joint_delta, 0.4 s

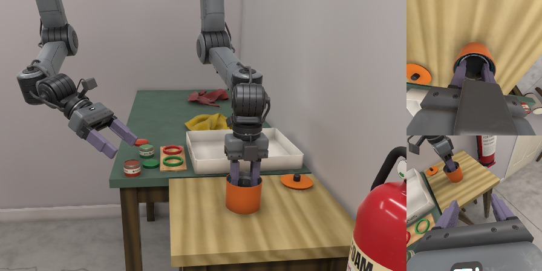R joints -19 -5 -1 98 -55 -32 165, 356 6 156, 39 74 -54, 88 -47 0, 74. L joints -5 2 9 87 -18 -82 11, 390 298 62, 0 0 -100, 4 -100 0, 38. Torso joints 786. Base. Camera 1159 114 464, -94 10 -34, 10 99 1

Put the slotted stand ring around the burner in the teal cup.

L502502497493502506500490 B500500500
